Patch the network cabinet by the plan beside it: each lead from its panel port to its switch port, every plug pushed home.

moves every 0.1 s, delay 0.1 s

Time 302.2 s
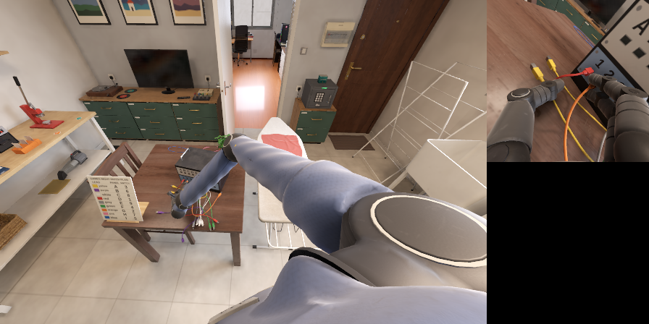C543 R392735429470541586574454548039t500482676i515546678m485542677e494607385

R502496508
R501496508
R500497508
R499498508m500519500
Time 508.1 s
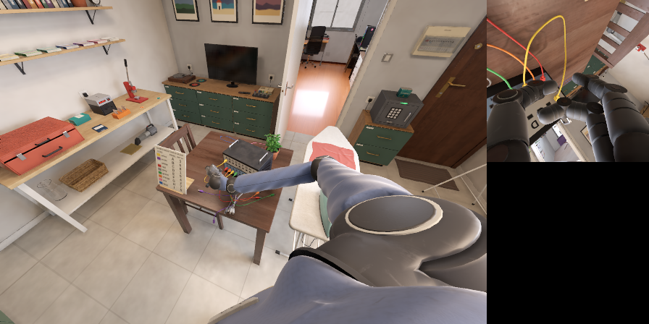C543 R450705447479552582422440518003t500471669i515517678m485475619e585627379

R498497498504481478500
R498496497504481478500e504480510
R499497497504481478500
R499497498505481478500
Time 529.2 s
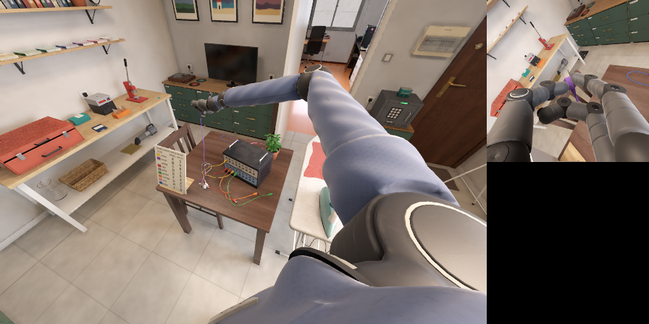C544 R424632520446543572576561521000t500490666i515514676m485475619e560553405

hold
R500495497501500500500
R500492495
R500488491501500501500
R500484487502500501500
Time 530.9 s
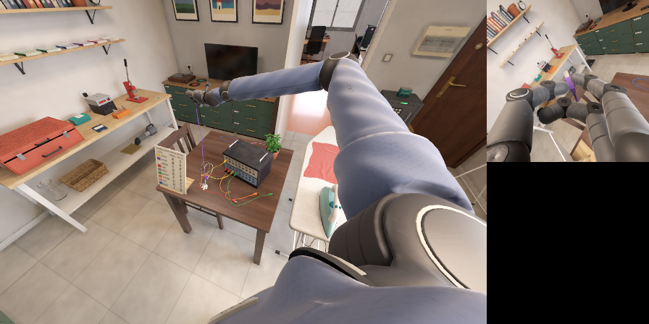C544 R425606499443532576572563528000t500490666i515514676m485475619e577542401

R500481482
R500482483502500501500
R499485485
R499487489502500501500
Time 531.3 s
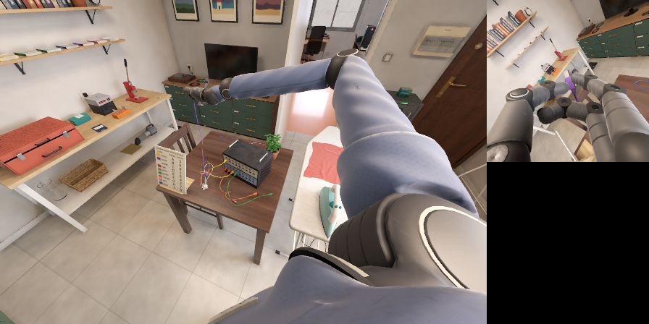C543 R425598492443528577571564529000t500490666i515514676m485475619e581541400

R499490492
R500494494
hold
hold
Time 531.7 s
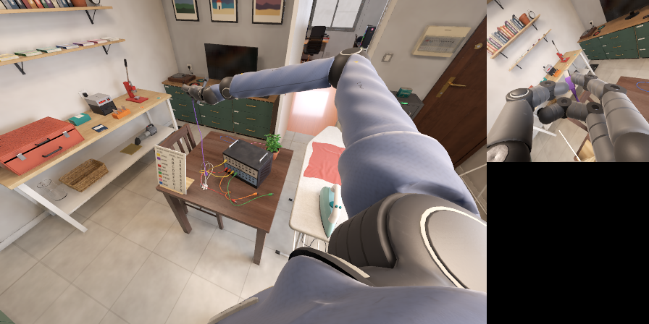C543 R425595490443527577571564530000t500490666i515514676m485475619e582540400

hold
hold
hold
R499498498
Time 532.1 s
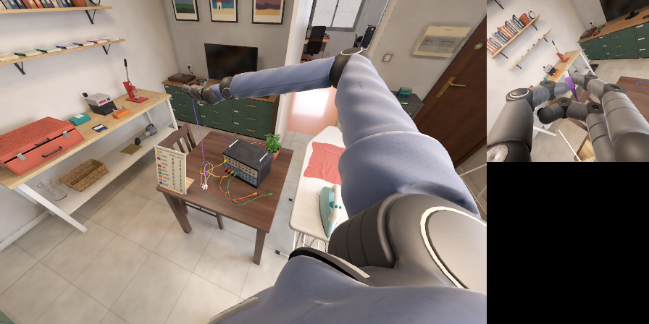C543 R425595490443527577571564530000t500490666i515514676m485475619e582540400

hold
Re499500500
hold
R499498498
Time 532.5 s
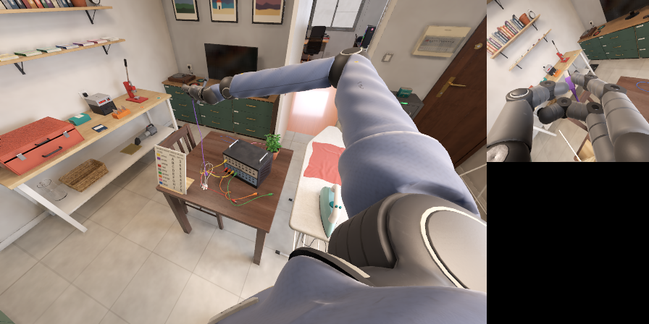C543 R425595490442527577571564530000t500490666i515514676m485475619e582539400

hold
hold
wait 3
R500495499
R500492500
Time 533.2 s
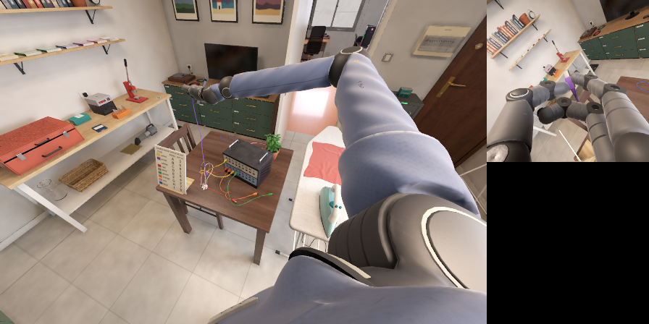C543 R425595490442527577571564530000t500490666i515514676m485475619e581539400

R500486503
R500481505
R500477508
R501475511e497492500
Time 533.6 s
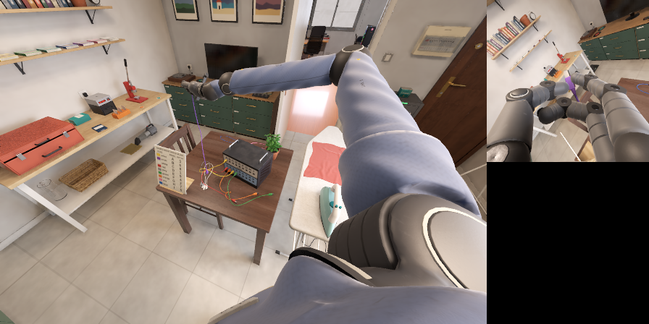C543 R425590492442527577570564530000t500490666i515514676m485475619e582537400

R501475515e496491500
R501478517500501500500e493493501
R502482520500502500500e493496501
R502484521500502500500e491498502
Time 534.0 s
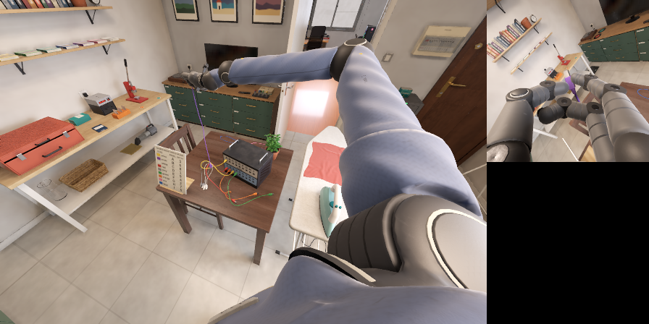C543 R426581500443527578571564530000t500490666i515514676m485475619e580533400

R502486521500502500500e491499502
R502489518500502500500e490501503
R502492515500502500500e492501502
R502494512501502500500e492501502
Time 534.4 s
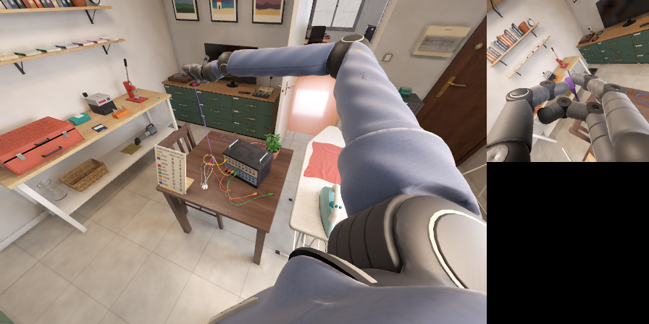C544 R427576509445527579571564528000t500490666i515514676m485475619e577532400

R501495508
R500496503
R499497500
hold
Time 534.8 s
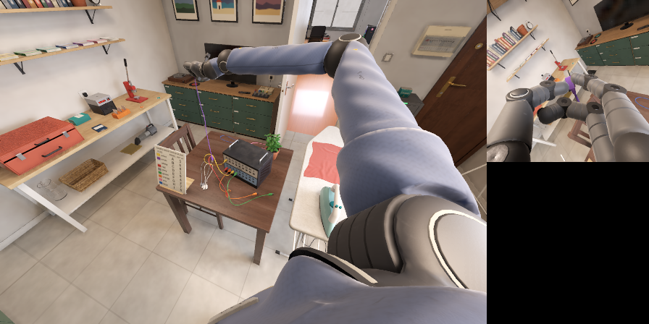C544 R428575513446526580572564527000t500490666i515514676m485475619e576532400

hold
hold
hold
hold
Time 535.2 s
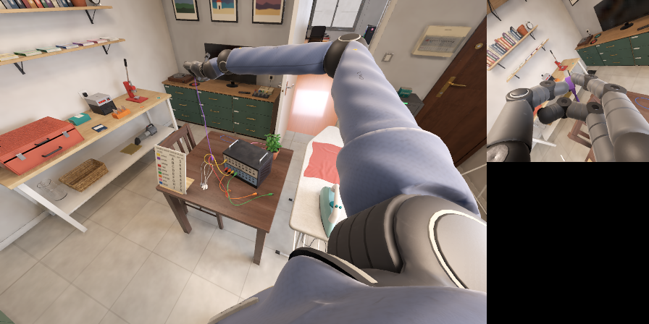C544 R427575513446526580572564527000t500490666i515514676m485475619e576532400

hold
hold
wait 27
R501498495
R503498491
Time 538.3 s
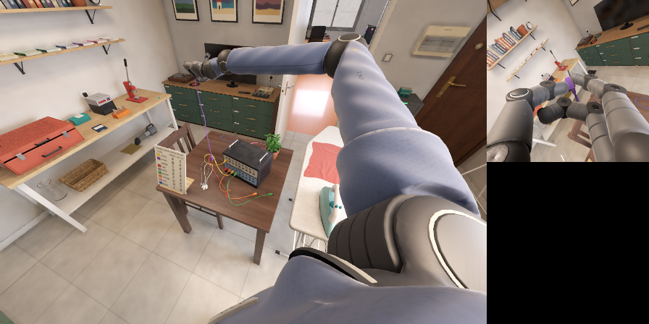C544 R428575512446526580572564527000t500490666i515514676m485475619e576532400

R505497485
R508497480
R510497475
R511497472
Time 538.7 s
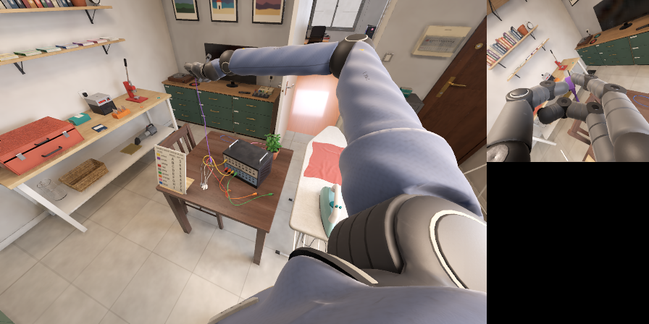C544 R431575505446526580572564527000t500490666i515514676m485475619e582532399

R511496471
R511496471e518499494
R510495471e517498494
R510494470500501500500e515500495
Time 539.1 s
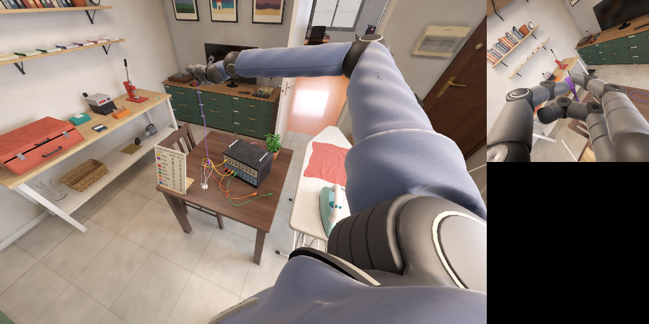C543 R436574493446526580572564527000t500490666i515514676m485475619e590531396

R510494470e514500495
R510493471500502500500
R509492473
R508493475
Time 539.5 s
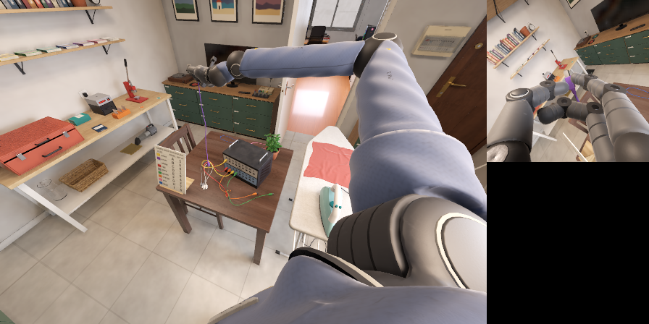C543 R440572482448526581572564526000t500490666i515514676m485475619e596530394

R506494479499501500500
R504494484
R502495489
R501497494
